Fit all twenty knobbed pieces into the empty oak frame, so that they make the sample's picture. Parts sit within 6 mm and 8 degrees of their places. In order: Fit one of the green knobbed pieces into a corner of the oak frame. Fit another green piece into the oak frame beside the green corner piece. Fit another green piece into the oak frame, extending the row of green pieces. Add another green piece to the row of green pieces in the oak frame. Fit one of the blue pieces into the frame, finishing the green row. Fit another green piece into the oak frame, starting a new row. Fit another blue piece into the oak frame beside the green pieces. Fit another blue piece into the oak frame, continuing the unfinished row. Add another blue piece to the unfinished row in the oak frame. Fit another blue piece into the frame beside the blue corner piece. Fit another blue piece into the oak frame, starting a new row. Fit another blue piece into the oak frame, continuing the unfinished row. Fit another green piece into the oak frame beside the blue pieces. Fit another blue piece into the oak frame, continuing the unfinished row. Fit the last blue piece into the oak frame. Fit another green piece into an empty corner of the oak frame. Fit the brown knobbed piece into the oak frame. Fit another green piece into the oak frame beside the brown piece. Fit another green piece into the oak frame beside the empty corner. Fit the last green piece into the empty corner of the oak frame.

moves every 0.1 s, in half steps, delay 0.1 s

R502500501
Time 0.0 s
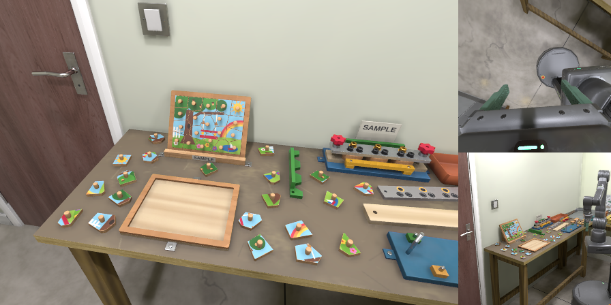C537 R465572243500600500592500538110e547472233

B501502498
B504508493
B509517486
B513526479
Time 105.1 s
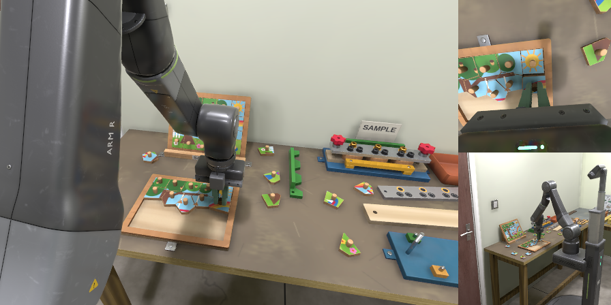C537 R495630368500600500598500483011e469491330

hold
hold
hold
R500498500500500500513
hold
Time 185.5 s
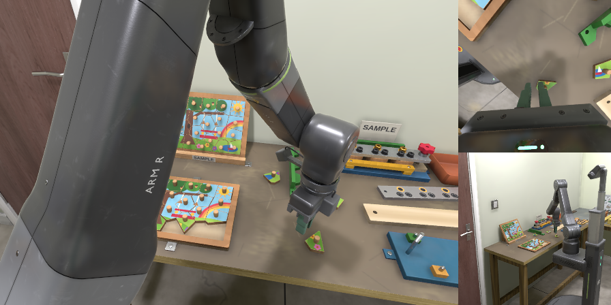C537 R544623343499600500570501571014e495490314

R539516496
R519522499501500498505
R505520498
R500512500
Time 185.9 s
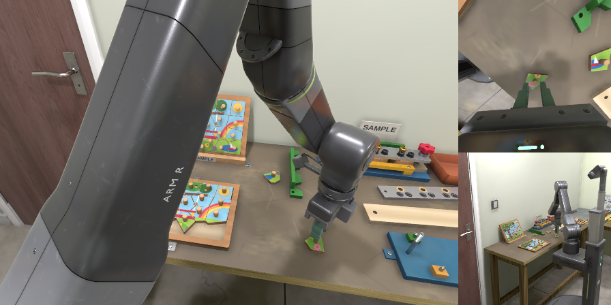C537 R552627342500600500570500571023e501494316

R498504499
hold
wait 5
R496498500
hold
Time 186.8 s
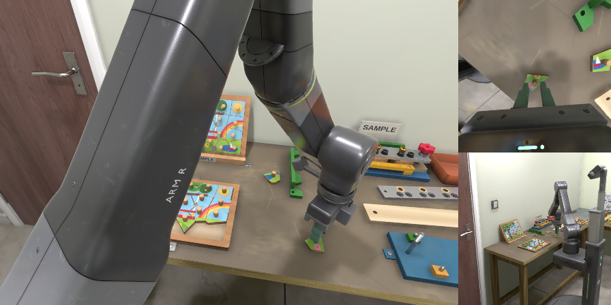C537 R552628342500600500570500571023e502495317

hold
hold
R498510499
R501522498499498502500
R501526498
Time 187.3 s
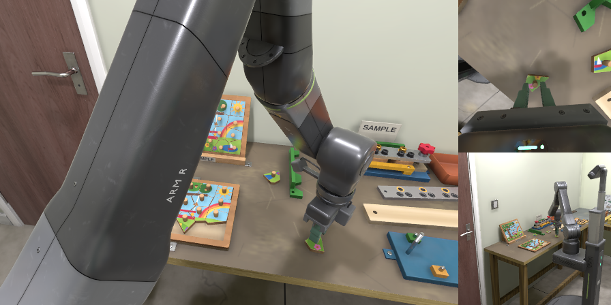C537 R551629342500600500570500571023e503496317

R498520499500500500500
hold
hold
hold
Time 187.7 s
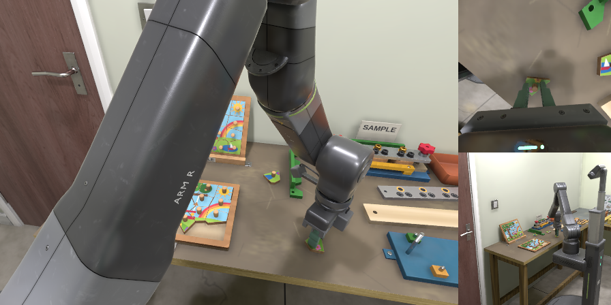C537 R552633342500600500570500572023e505498319

R498500499500500500477
hold
hold
hold
hold
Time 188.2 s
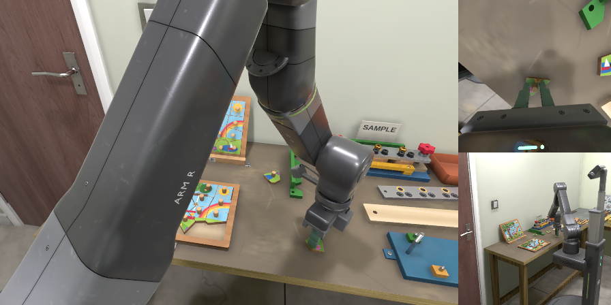C537 R552634342499600500570501572012e505498319

hold
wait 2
R498478499
R496458498501504498500
R489450499501514498500
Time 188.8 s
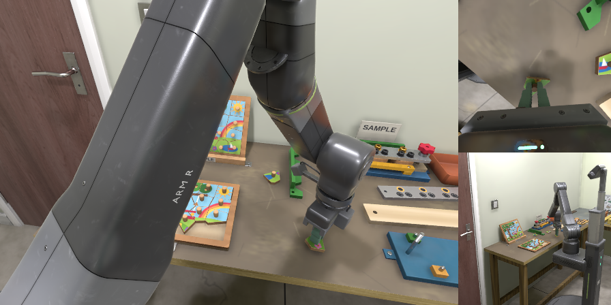C537 R552632342499600500570501572011e504497319

R477454501500524500500
R455468503500532500500
R436484505500536500500
R418494506500538500500
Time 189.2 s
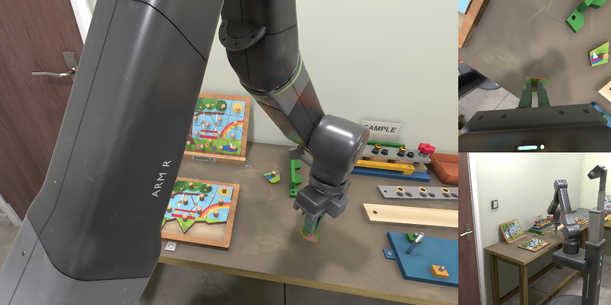C537 R545623343500600500583500556011e497491315

R405498509500538500500
R399500508500538500500
R399500508499540502500
R400498508501540503500
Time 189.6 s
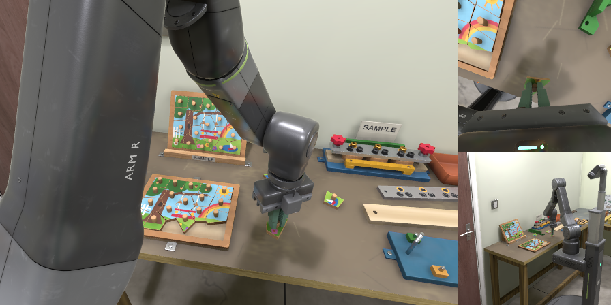C537 R525623345501600500595499531011e486487315

R400498510502538501500
R398500509500538500500
R398500509500538500500
R399498508502540501500
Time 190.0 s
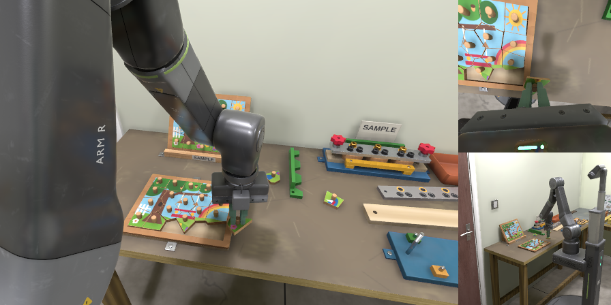C537 R506623347501600500600499506011e474483315

R399498508501540503500
R400500508501538503500
R402500509501538503500
R414500509502540501500
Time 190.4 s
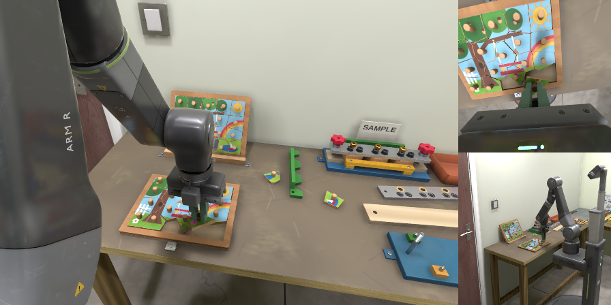C537 R481623349501600500596499473011e461481314

R428500507500540500500
R450502505499538502500
R471508503501538503500
R487516502502538501500
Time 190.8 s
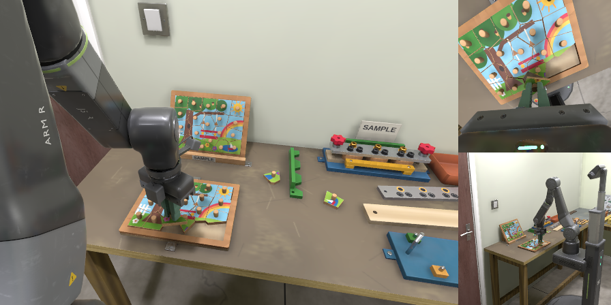C537 R468623350501600499586499449011e453481313

R496522500500536500500
R499520497500528500500
R501514498500518500500
hold
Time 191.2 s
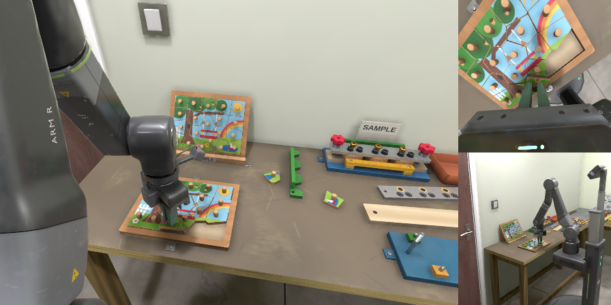C537 R467627350500600500569500428011e452483318

hold
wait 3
R503500499
hold
hold
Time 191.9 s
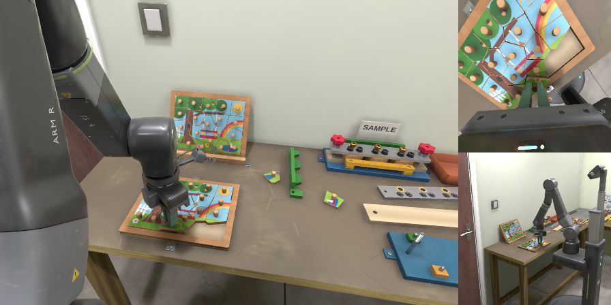C537 R467628350500600500568499427011e452484319

hold
R501502498
R501506498
R500510500502502501500
R498514499
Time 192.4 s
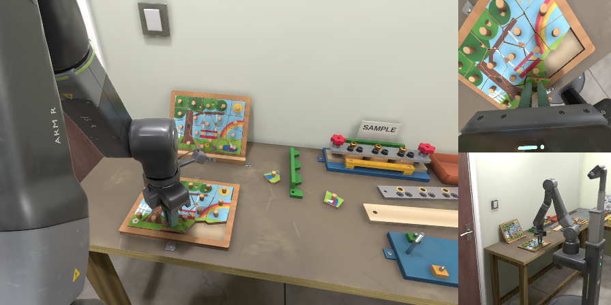C537 R467629350500600500568499427011e452484320

R499514497500500500500
R499510497
hold
hold
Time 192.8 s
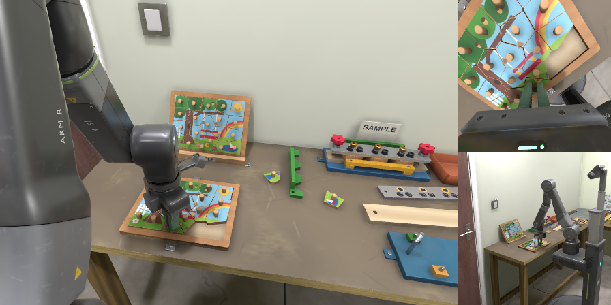C537 R467632350500600500568500427011e452486323

R500500500
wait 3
R501500498500500500513
hold
hold
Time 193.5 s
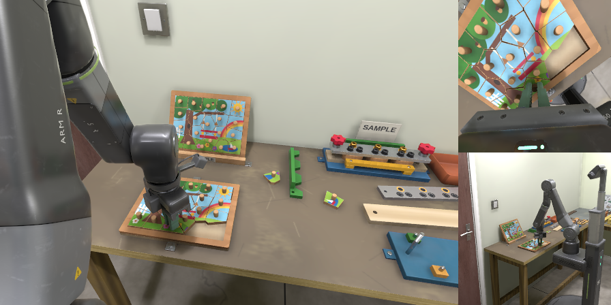C537 R467632350500600500568500427011e452486323

hold
hold
hold
R499482497
R501466498
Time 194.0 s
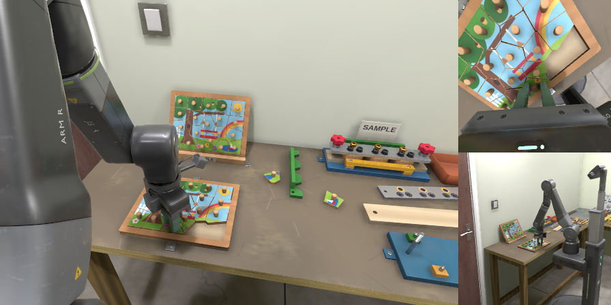C537 R467632350500600500568500427024e452486323

R509464505
R519472512
R534484525
R551494536500502500500
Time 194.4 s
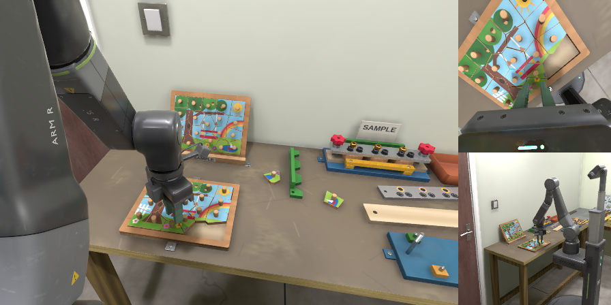C537 R470625352500600500568500427024e453482317

R568500547
R578500553
R583500557
R583500557
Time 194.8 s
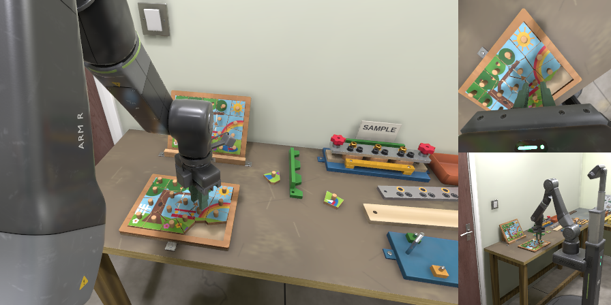C537 R482625361500600500567500426024e461485322

R583500557
R583498557501502498500
R583498557
R583498557
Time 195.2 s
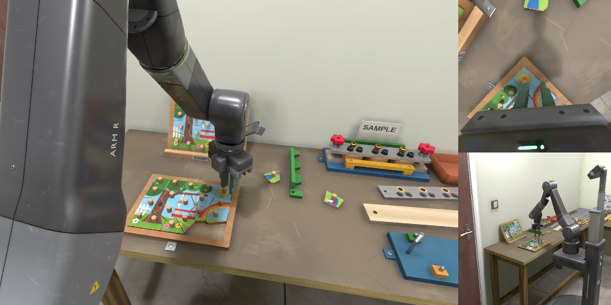C537 R503625376500600500567500425024e471491329

R581498556
R581498556
R579500556500502500500
R577500552
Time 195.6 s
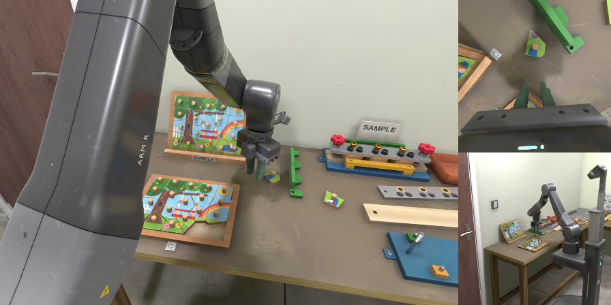C537 R521625389500600500566500425024e481499336

R563500543
R548502534
R529510522
R513516509501502498500
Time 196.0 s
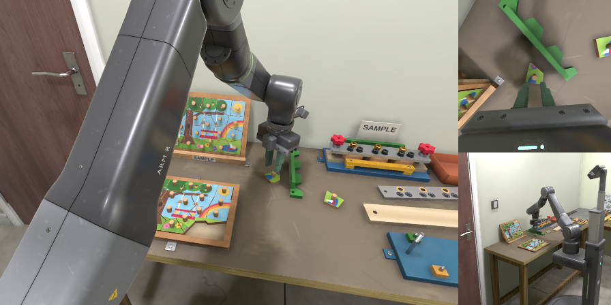C537 R534625398499600499566500425024e488507342

R504514502
R500508500
hold
hold
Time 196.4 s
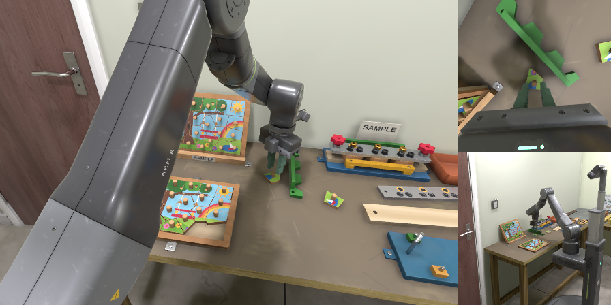C537 R535628399500600500565500424024e490510344

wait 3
R496498498
hold
R496498498
hold
hold
R498510499
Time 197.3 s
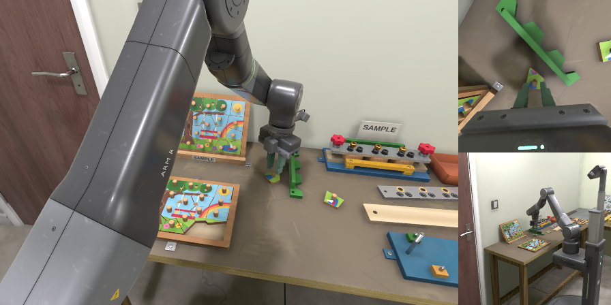C537 R535628399500600500565500424024e490510344

R498522499
R498524499
R499518497
R499508497
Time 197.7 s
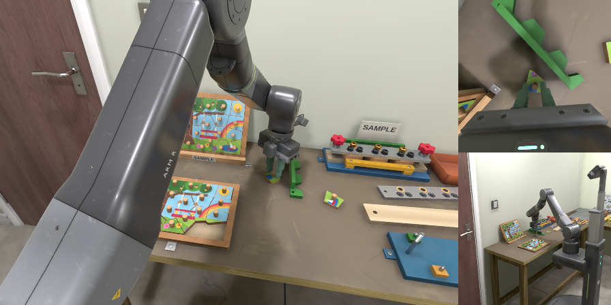C537 R535633399500600500565500424024e491512345

hold
hold
R498498499500500500477
hold
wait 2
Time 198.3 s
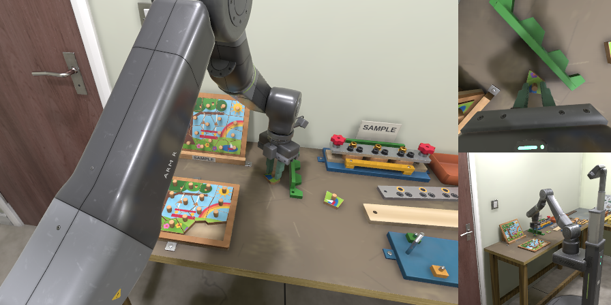C537 R535633399500600500565500424020e491512346

hold
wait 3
R498480499
R498460499500496500500
R496450495500486500500
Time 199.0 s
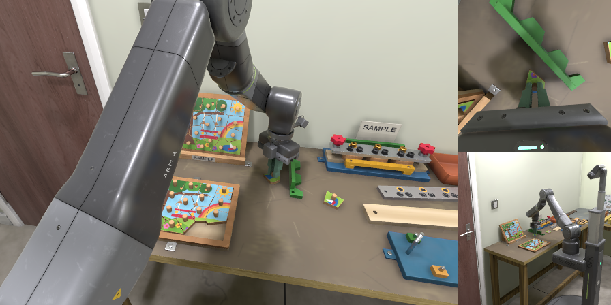C537 R535632399500600500565500424011e491512345

R493454492500476500500
R487468486500468500500
R480484483500464500500
R474492477500462500500
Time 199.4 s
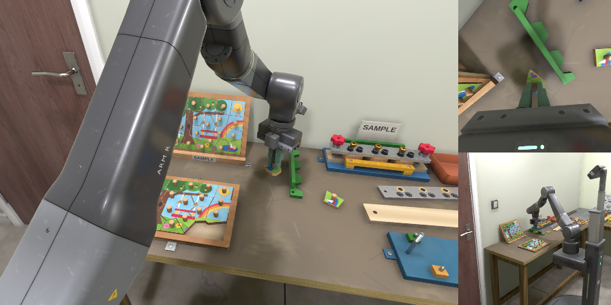C537 R534624398500600500574500433011e488506341

R468498470500462500500
R468498467500462500500
R466498466500462500500
R465498468500462500500
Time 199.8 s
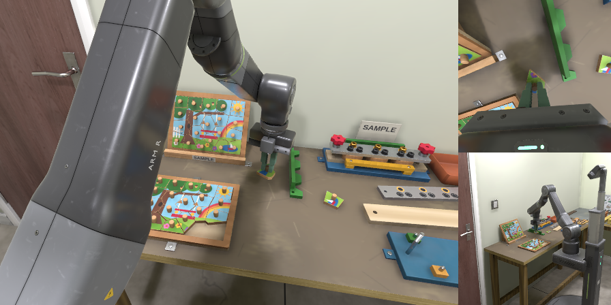C537 R528623392500600500590500457011e485501338

R465498468500462500500
R467498469500462500500
R466500466500462500500
R466498466500464500500
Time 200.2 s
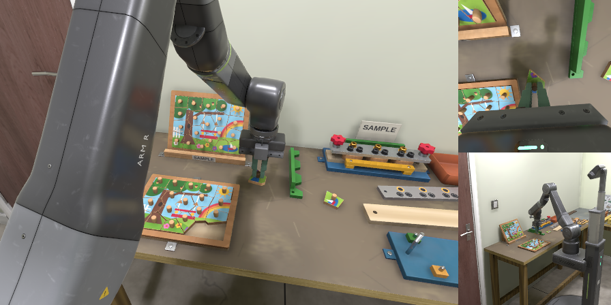C537 R520623385500600500599500488011e481497334

R466498466500464500500
R465498468500462500500
R465498468500462500500
R468498467500462500500
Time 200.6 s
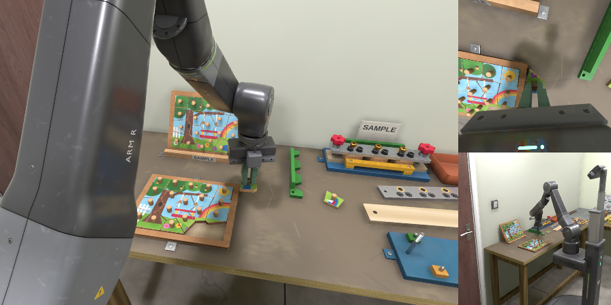C537 R514623379500600500599500513011e477493330

R468498467500462500500
R466500466500462500500
R465498468500462500500
R465498468500462500500
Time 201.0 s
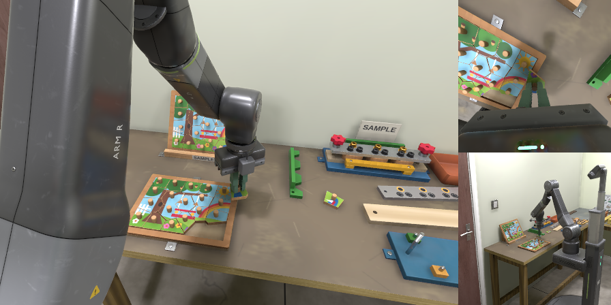C537 R507622372500600500591500541011e473489326

R468498467500462500500
R469500465499462502500
R466500466499462502500
R465498468500462500500
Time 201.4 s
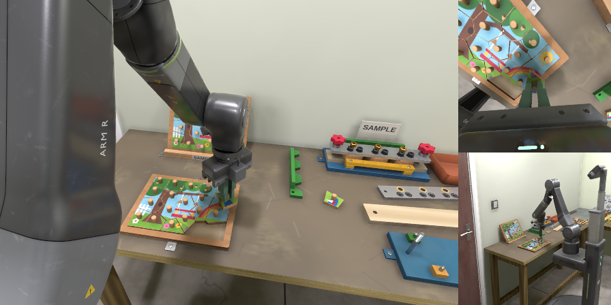C537 R500623365500600500576500565011e470486322

R466498466500464500500
R468498467500464500500
R468500467500462500500
R467498469500462500500
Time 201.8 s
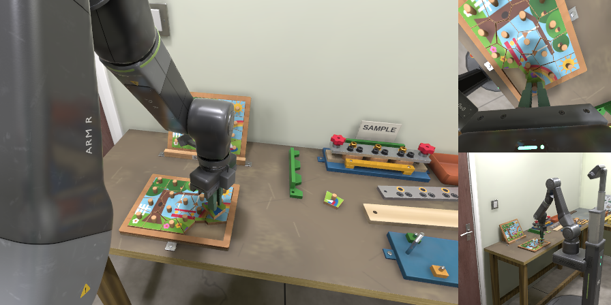C537 R491623357500600500551500586011e466484318

R467498469500462500500
R473500474500462500500
R479500480500462500500
R485504485500462500500
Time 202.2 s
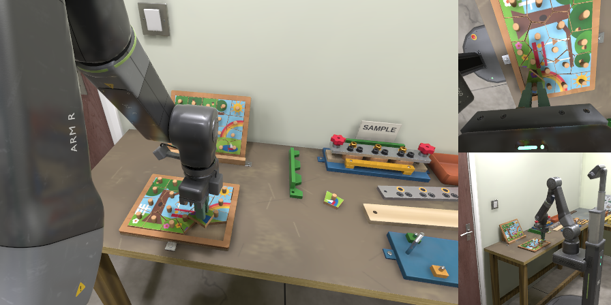C537 R485623351500600500524500597011e462482315

R492508489500462500500
R497516494500462500500
R499522497500466500500
R500520500500474500500
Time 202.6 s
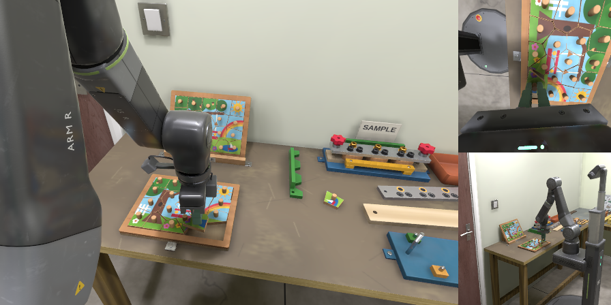C537 R483625349500600500496500600011e461482316

R500512500500484500500
R498506499
R499500497500498500500
hold
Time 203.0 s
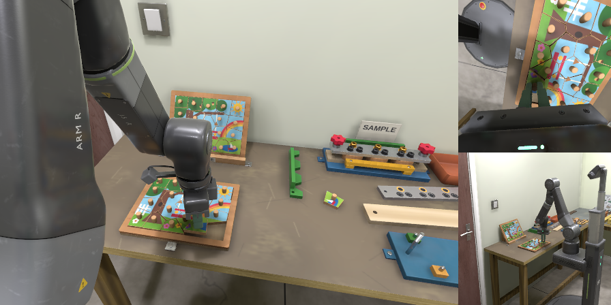C537 R483628349500600500482500598011e462484319

hold
R500500500
hold
R500502500
